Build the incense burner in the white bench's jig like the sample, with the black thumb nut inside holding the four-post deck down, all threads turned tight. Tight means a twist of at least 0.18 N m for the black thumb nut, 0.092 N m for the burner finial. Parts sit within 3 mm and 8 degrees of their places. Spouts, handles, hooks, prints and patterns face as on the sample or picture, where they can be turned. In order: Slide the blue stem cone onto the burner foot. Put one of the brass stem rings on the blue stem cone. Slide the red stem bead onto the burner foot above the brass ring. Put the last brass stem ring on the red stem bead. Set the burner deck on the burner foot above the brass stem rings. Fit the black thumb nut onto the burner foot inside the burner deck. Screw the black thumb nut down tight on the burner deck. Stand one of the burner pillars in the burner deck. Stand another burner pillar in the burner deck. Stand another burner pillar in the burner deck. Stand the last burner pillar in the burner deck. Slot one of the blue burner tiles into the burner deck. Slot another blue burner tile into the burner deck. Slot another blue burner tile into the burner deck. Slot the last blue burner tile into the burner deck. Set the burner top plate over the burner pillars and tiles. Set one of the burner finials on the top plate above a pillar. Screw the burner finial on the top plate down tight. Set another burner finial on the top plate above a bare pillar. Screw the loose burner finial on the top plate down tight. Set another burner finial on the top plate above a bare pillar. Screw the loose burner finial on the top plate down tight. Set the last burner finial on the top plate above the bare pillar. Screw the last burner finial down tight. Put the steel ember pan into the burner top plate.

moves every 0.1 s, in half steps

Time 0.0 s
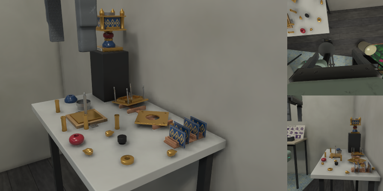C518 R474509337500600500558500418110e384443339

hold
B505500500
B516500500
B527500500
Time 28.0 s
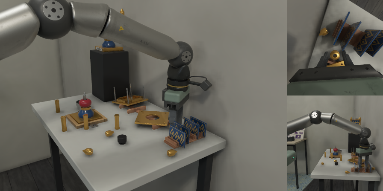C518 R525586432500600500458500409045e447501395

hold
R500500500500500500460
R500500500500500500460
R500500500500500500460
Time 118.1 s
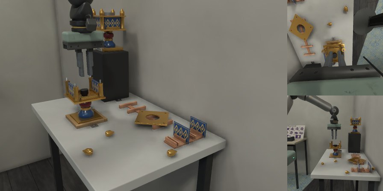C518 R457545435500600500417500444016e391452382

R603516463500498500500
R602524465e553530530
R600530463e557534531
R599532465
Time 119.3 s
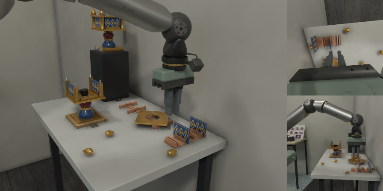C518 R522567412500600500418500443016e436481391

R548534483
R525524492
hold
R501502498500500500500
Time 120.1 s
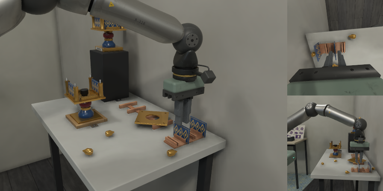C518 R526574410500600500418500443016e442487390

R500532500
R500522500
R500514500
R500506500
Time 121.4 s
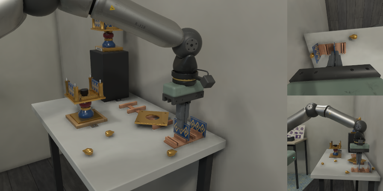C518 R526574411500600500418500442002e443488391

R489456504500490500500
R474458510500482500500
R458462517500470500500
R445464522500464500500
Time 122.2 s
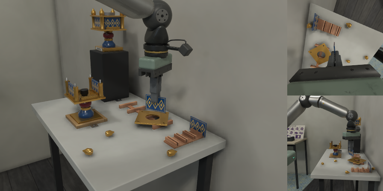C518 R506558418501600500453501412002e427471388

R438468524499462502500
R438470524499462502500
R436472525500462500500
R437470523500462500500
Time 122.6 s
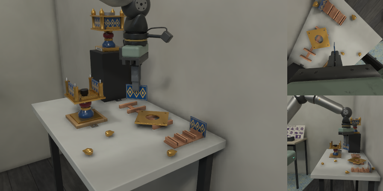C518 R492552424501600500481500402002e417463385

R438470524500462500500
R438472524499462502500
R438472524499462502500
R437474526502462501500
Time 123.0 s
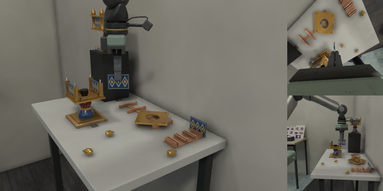C518 R479545429500600500510500401002e409457381

R436476525502464501500
R436478525500464500500
R434482526500462500500
R434488526500462500500
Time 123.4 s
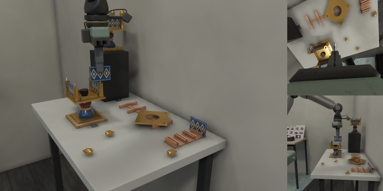C518 R464541435500600501538500407002e402452377

R437500523499464502500
R451514519499470502500
R475524511500480500500
R492522504500490500500e495502509
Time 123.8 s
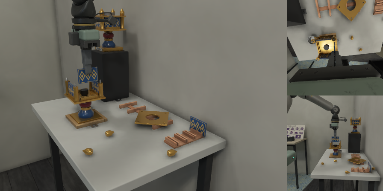C518 R456544438500600500555500417002e399451376

hold
hold
R501502498
hold
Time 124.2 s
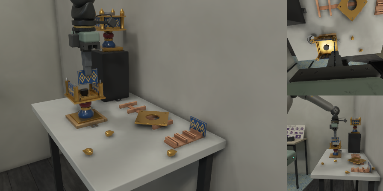C518 R455545438500600500556500417002e398451377

R500506500
R500514500
R500526500500498500500
R500540500
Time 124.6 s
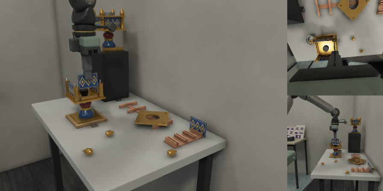C518 R455549438500600500556500417002e399452378

R500542500
R500534500
R500524500
R500520500
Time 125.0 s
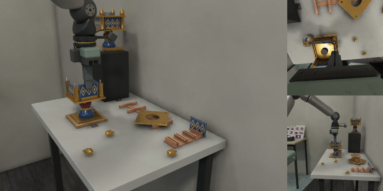C518 R455557438500600500556500417002e401453381

R500514500
hold
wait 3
R500502500500500500516
hold
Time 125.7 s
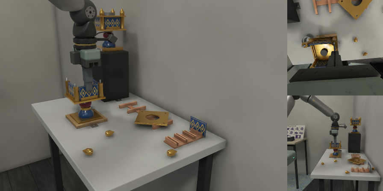C518 R455558438500600500556500417002e401454381

hold
hold
R500494500
R500478500
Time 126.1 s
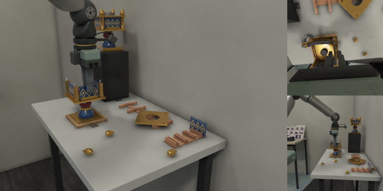C518 R455557438500600500556500417018e401454381

R507462498500506500500
R525458495501518498500
R546466491503528500500
R560482487502534501500
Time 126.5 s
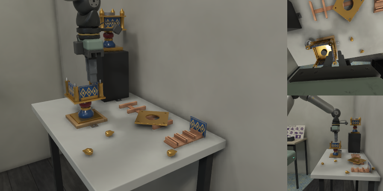C518 R461549437500600501546501411018e401453379

R570498485502536501500
R572508485501536498500
R574512483501536498500
R572514485503536500500
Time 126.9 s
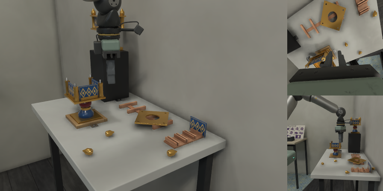C518 R476550434501600502520502402018e408457383

R572516485503536500500
R570516485501536498500
R570518485501536498500
R571520483503536500500
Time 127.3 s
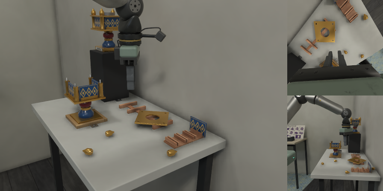C518 R492554430501600503492503400018e417463387

R571520483503538500500
R570520485501536498500
R568522486501536498500
R571522483501536498500
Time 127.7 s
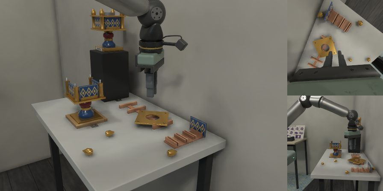C518 R507558427503600503465504406018e427472390

R571522483503536500500
R570522485503536500500
R570522485501536498500
R570524485503536497500
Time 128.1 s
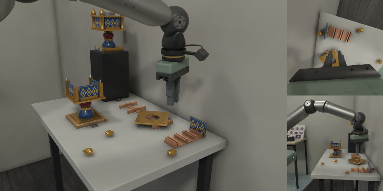C518 R523563423504600504440505420018e438483391

R567526485503536500500
R567526485503534500500
R557528487501530498500
R538526492501522498500
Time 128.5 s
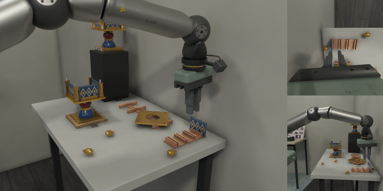C518 R537569420505600504422506438018e449497390

R521520497501514498500
R508510499
hold
hold
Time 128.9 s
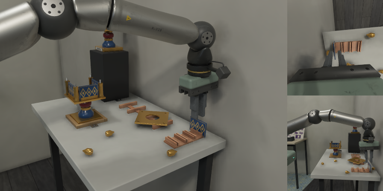C518 R540572419506600504418507443018e451500389

R500514500
R502528501
R502532501
R502524501
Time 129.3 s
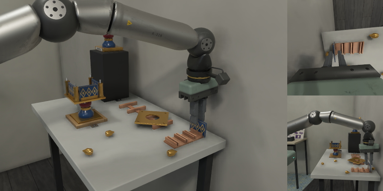C518 R540576420506600504418507443018e451502390

R500514500
hold
R500500500
hold
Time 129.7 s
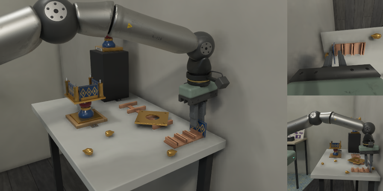C518 R540578420506600504418507443018e452503390

R500500500500500500482
hold
hold
hold
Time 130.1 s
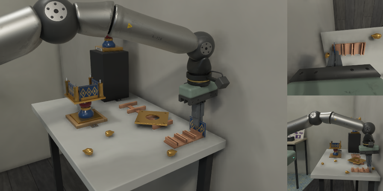C518 R540578420506600504418507443002e452503390

R500498500
R500482500
R498464499
R489456504500494500500
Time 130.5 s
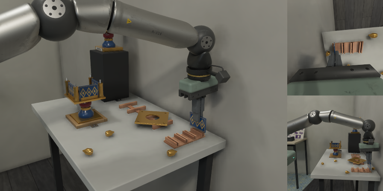C518 R539573420506600504419507442002e451501390

R475454511500486500500
R451454519497476500500
R431456524497466500500
R418458531499462502500e435430516
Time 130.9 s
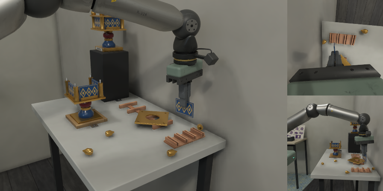C518 R528563424505600505433507427002e443489391

R418460531499462502500
R416462532497462500500
R415462531496462502500
R415462531496462502500
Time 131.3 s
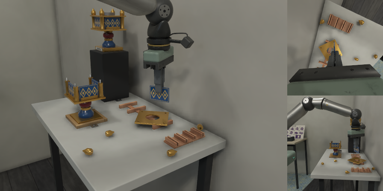C518 R509555431503600504456505410002e429475393

R416464532497462500500
R416464532499462502500
R415464531499462502500
R416464529497462500500
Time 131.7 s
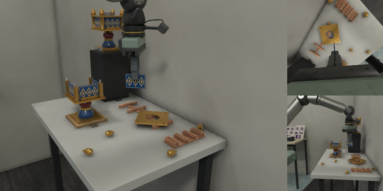C518 R490547438502600504484504401002e416465390

R415466531497462500500
R414468532497462503500
R414470532497462503500
R414472532497462500500
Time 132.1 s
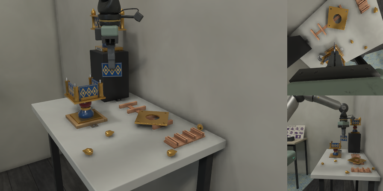C518 R471540445501600502514502401002e406458387

R412476531497462500500
R411482533499462502500
R414490532499464502500
R418510531497464500500
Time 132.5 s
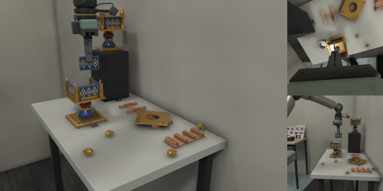C518 R452537452500600501541501409002e398454384

R429528527497466500500
R456538516499474502500
R482536506502484501500
R499522502
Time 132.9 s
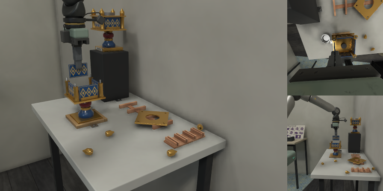C518 R444545455500600500556500417002e396454385

R500508500
hold
hold
R500508500
R500520500
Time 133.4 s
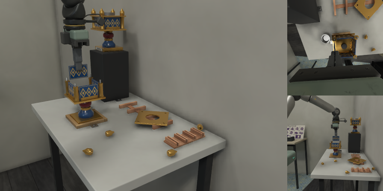C518 R444546455500600501556501417002e396454385

R500536500
R500542500
R500538500
R500528500
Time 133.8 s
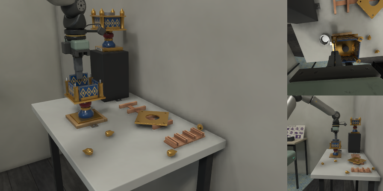C518 R444554455500600501556501417002e397456388

R500524500
R500518500
R500510500
hold
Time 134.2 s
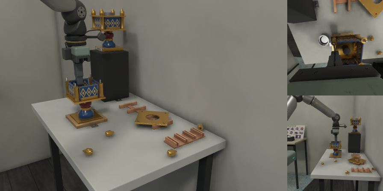C518 R444558455500600500556500417002e398457389

hold
R500500500498500499540
R500500500498500499540
R500500500500500500540
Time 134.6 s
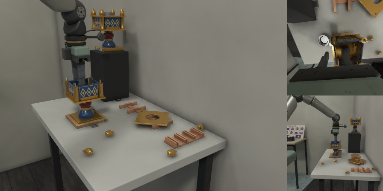C518 R444558455500600500556500417042e398457389

R502500501500500500540
R500500500500500500540
R500500500500500500535
hold
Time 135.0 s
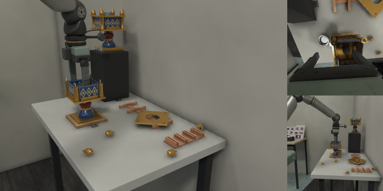C518 R444558455500600500556500417110e398457389

hold
R500490500
R500470500
R517456496500492500500
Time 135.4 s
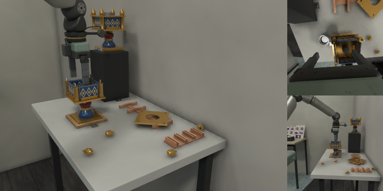C518 R444553455500600500557500418110e397457388

R546450491500482500500
R574462486500474500500
R593484481500470500500
R603500479500470500500e548524514
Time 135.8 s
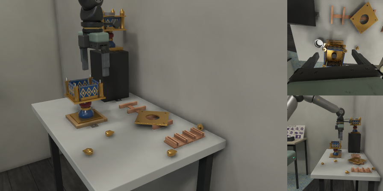C518 R462547452500600500572500431110e404458387

R605508480500470500500
R602514480500470500500
R602522480500470500500
R599530481500470500500
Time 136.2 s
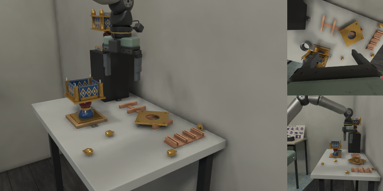C518 R484551447500600500586500449110e417465390

R596540481501470498500
R588552482501470498500
R577566486500470500500
R560580490500470500500
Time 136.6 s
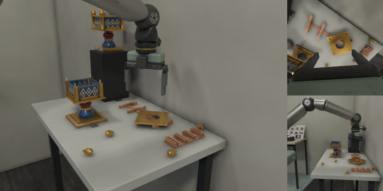C518 R502563444499600500595501470110e432477392

R542588490501472498500
R522578495501476498500
R510560498498484499500
R504536501500492497500
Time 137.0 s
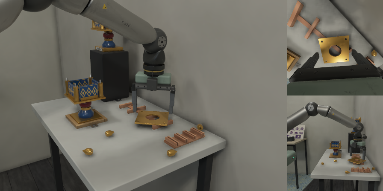C518 R507579443500600500599500485110e439486393

R500514500501496498500
hold
hold
hold
R500508500
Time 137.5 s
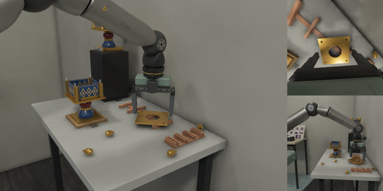C518 R507580443500600500599500486110e439486393

R500516500
R500518500
R500514500
R500508500
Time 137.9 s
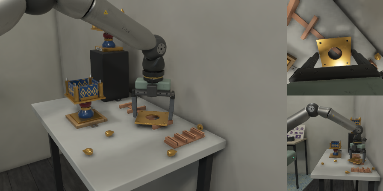C518 R507583443500600500599500486110e440488394

hold
hold
R500500500500500500460
R500500500500500500460
R500500500500500500460
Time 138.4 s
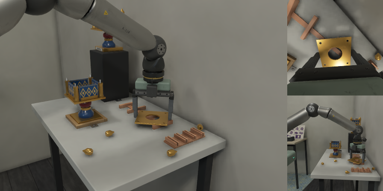C518 R507583443500600500599500486104e440488394

R500500500500500500490
R500498500500500500490
R500482500500502500490
R498458499500506500500
R491434495500514500500
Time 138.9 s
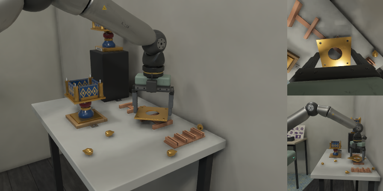C518 R507577442500600500599500483104e439486393

R482416490500522500500
R469410485500528500500
R456412482500530500500
R443420481499530502500
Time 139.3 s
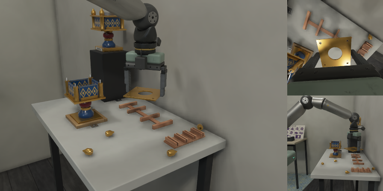C518 R499558439501600500593500462104e430474389

R433428484499530502500
R422438488500530500500
R413450496500530500500
R408466507499530502500
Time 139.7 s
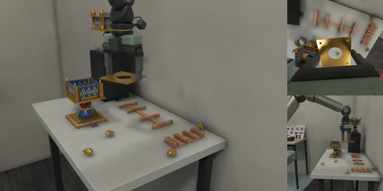C518 R481546437501600500581500442104e416460383

R407480519499530502500
R406492532500530500500
R407500537500530500500
R411508536502530501500
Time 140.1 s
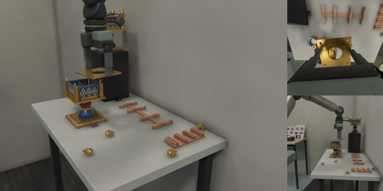C518 R461545444501600500566500425104e404455382

R419512526502526501500
R443518515500518500500
R471520507500512500500
R489514501
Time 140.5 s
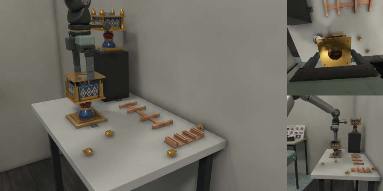C518 R450549447501600500556500417104e398453382

hold
hold
hold
R500506500
R500514500
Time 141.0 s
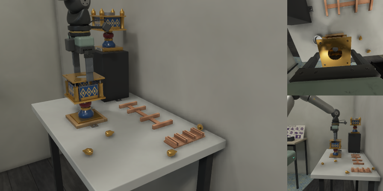C518 R450550447501600500556500417104e398453382

R501518498
R501516498e497504510
R500508500
hold
